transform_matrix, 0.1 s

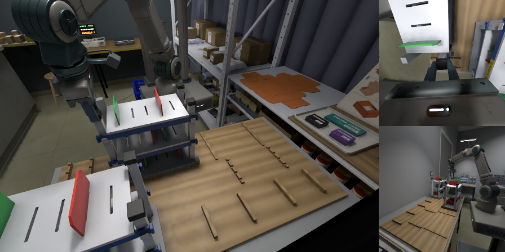R 423 -339 1158, -19 0 -98, 98 -9 -19, 26. Base. Camera 881 -272 1420, -70 33 -63, 44 90 -1
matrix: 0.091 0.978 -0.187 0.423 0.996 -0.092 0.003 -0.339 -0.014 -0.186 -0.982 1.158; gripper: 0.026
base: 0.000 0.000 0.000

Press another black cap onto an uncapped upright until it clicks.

matrix: 0.092 0.978 -0.185 0.423 0.996 -0.094 0.002 -0.339 -0.015 -0.184 -0.983 1.158; gripper: 0.001
